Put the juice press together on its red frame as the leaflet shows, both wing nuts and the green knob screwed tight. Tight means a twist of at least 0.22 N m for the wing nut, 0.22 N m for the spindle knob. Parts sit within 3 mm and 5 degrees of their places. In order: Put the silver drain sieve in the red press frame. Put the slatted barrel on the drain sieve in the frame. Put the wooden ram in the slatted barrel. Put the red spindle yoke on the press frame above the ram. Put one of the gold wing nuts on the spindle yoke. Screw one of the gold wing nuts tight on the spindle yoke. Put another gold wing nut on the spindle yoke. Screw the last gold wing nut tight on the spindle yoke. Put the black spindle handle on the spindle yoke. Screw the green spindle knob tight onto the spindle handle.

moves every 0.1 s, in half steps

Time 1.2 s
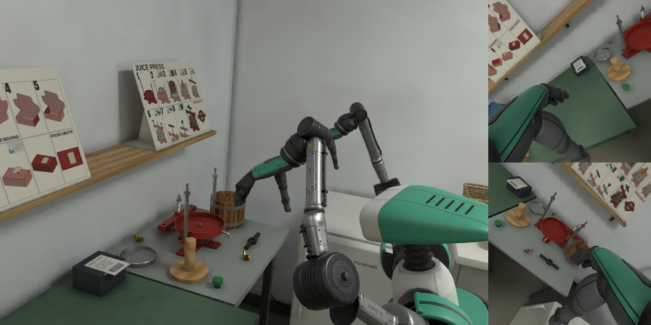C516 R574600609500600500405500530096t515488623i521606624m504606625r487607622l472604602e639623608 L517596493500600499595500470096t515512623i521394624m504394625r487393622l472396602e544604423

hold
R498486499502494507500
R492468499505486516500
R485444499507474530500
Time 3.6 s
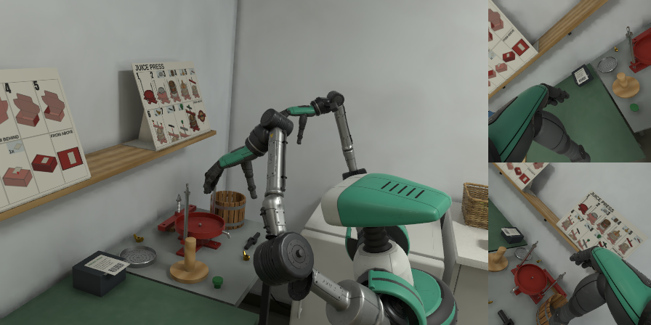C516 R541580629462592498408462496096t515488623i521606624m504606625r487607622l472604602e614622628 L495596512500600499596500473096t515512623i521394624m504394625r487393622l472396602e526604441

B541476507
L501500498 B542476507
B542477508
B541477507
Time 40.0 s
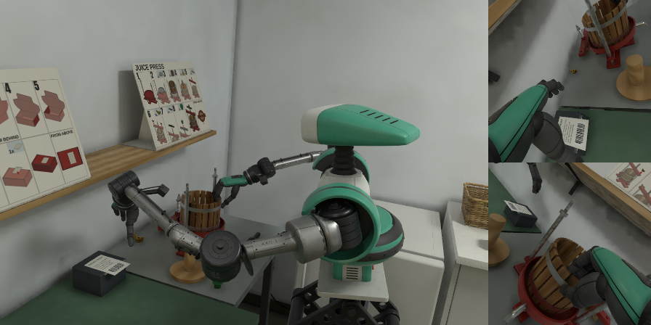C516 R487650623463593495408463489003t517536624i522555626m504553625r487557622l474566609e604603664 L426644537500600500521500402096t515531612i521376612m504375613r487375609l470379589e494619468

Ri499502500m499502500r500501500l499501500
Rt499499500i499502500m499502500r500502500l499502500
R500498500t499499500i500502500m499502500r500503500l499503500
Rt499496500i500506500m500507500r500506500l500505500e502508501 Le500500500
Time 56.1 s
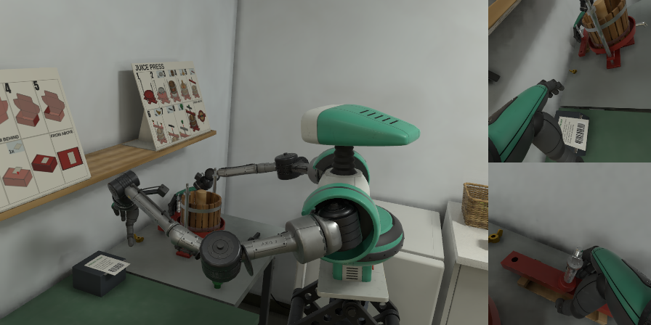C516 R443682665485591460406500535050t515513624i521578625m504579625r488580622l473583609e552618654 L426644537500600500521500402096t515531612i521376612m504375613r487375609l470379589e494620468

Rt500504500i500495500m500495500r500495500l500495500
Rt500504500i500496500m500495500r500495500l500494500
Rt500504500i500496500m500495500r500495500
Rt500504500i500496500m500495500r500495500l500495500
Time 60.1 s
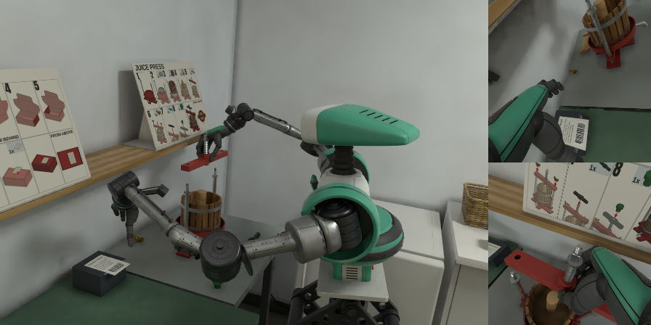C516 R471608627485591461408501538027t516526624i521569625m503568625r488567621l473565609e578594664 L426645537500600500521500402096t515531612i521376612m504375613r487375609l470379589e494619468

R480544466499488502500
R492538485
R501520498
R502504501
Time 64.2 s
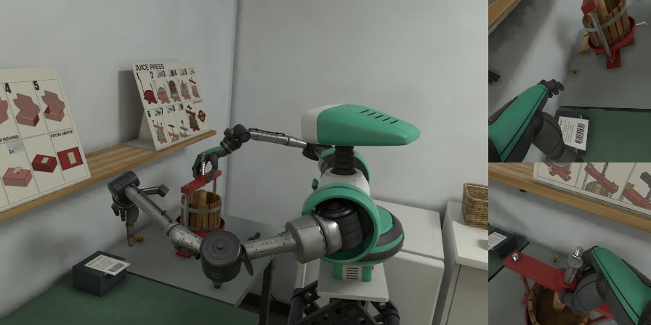C516 R470626624485590460405498532027t515526624i521569625m503568625r487567622l472566609e580599665 L426644537500600500521500402096t515531612i521376612m504375613r487375609l470379589e494619468

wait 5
R502500501t500531489i500483495m501489496r501495499l501498500
R500502500t500509498i500495499m500497499r500499500l500499500
Rt500499500i500501500m500501500r500501500l500501500
R501504498t500499500i500502500m500502500r500502500l500502500
Rt499499500i500502500m500502500r500502500l500503500
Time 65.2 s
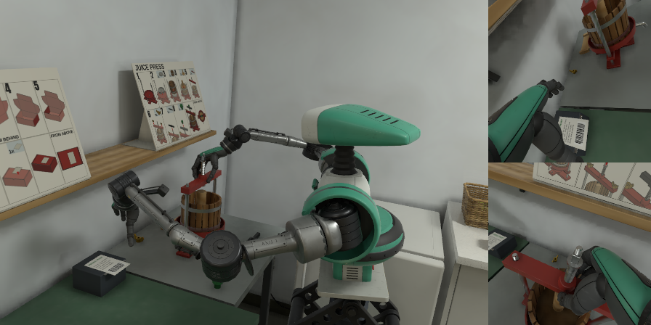C516 R470626624484590460405498532032t515523624i521571625m503570626r487569622l472567609e580599665 L426644537500600500521500402096t515531612i521376612m504375613r487375609l470379589e494619468

Rt499499500i500502500m500502500r500503500l500503500
Rt500493500i500506500m500506500r500507500l499508500
Rt500488500i500511500m500510500r500511499l500512500
Ri500512500m500511500r500512499l500514500
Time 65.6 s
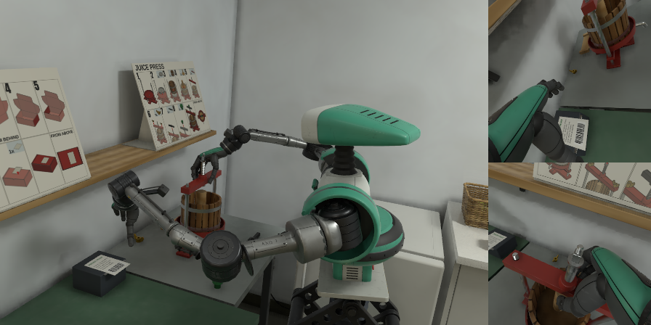C516 R470626624485590460405498532048t515515624i521579625m503578626r487577622l472577609e580599665 L426644537500600500521500402096t515531612i521376612m504375613r487375609l470379589e494619468

Ri500506500m501507500
Rt500498500r501504500
Ri500499500l500502500
hold
R500498500
R501492503
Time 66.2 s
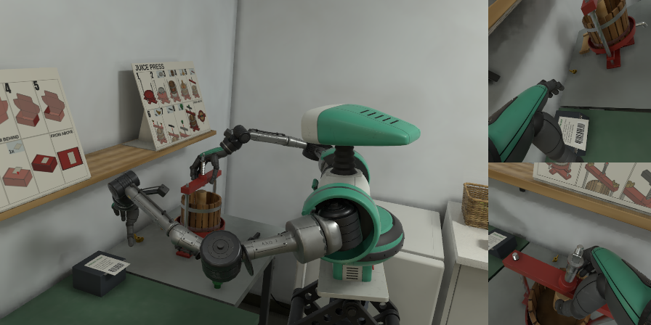C516 R470626624484590460405498532056t515511624i521582625m504582626r488583622l472585609e580599665 L426644537500600500521500402096t515531612i521376612m504375613r487375609l470379589e494619468

R504472512
R510452522
R515434530503498499500
R523430533
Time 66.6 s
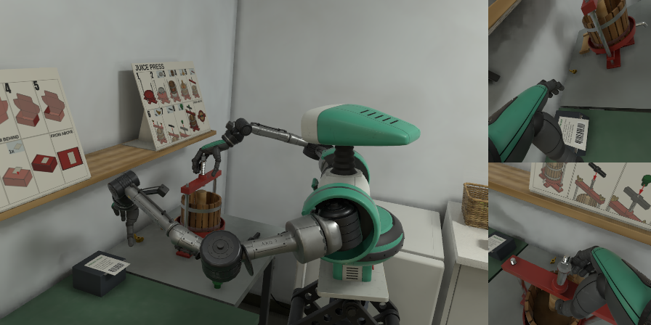C516 R471618628485590460405498532056t515511624i521582625m504582626r488583622l472585609e581598665 L426644537500600500521500402096t515531612i521376612m504375613r487375609l470379589e494619468

R534442532505492497500
R540464526507488498500
R529482514
R513494506503496499500
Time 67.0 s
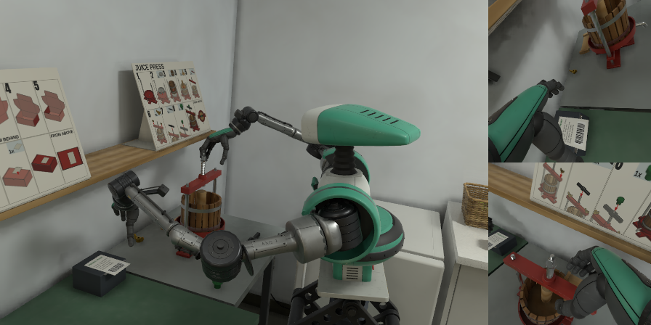C516 R478609633488592462404498527056t515511624i521582625m504582626r488583622l472585609e585598665 L426644537500600500521500402096t515531612i521376612m504375613r487375609l470379589e494619468

hold
R498500499
hold
hold
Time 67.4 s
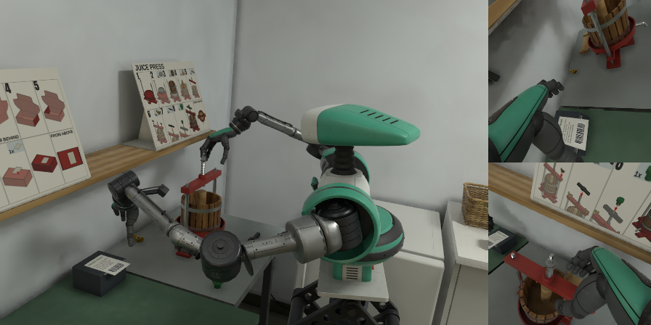C516 R478609633489592462403499526056t515511624i521582625m504582626r488583622l472585609e584597665 L426644537500600500521500402096t515531612i521376612m504375613r487375609l470379589e494619468

Rt500499500i500501500m500499499r500499500
Rt500494501i498508501m500486493r500492498l500497500
Rt500486500i496516500m500473480r501470486l503481498
Rt500480499i495520498m501467462r502460466l506458482
Rt500483498i496515497m502475461r502467452l506457460
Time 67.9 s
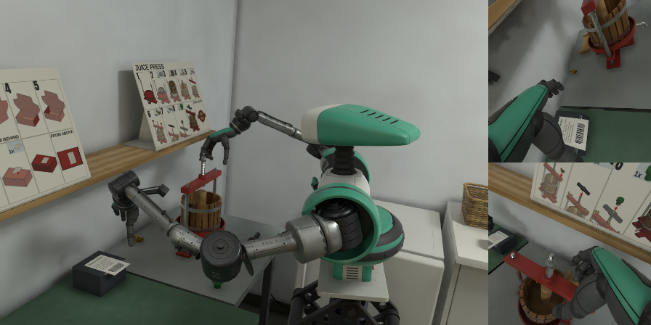C516 R478609633489592462403499526063t515498625i517597626m504555605r488555607l473563606e584597665 L426644537500600500521500402096t515531612i521376612m504375613r487375609l470379589e494619468

Ri498508498m502488470r502485462l506475456
Rr501497481l501495469
Rm500499494l500501489
Rm500500498r500500498l500500498
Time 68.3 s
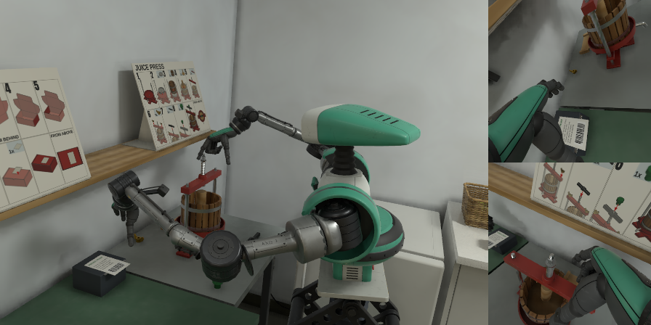C516 R478609633489592463403499526071t515488623i515606624m506543575r490540570l479539562e584597665 L426644537500600500521500402096t515531612i521376612m504375613r487375609l470379589e494619468

Rr500501496l500500498
Rl500500498
Rr500500498
Rr500500499l500500499
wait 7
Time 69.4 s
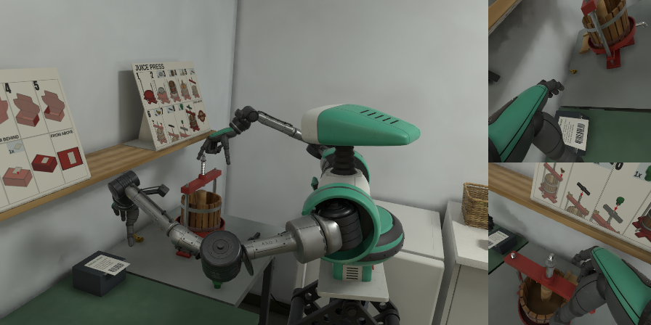C516 R478609633489592462403499526071t515488623i515606624m506544575r490540566l479539560e584597665 L426644537500600500521500402096t515531612i521376612m504375613r487375609l470379589e494619468

R523508493504490499500i500496501
R551518487507480498500t501506501i500487502
R580528482511470497500t501511501i500482501
R597534475516462497500t500512501
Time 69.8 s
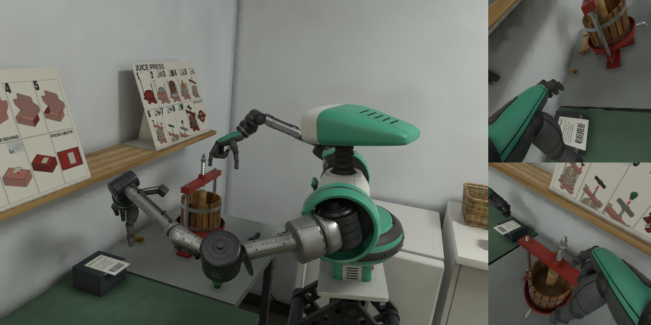C516 R490614631495594467401499511056t516496624i515590625m506544575r490540566l479539560e591599666 L426644537500600501521500402096t515531612i521376612m504375613r487375609l470379589e494619468

R592544463518454497500t500513500i500488500
R577554452519448500500t500512500i500494500
R559568443516444501500t500502500i500497500
R545576439516442501500t500512500i500486499m500500498r500500499l500500499
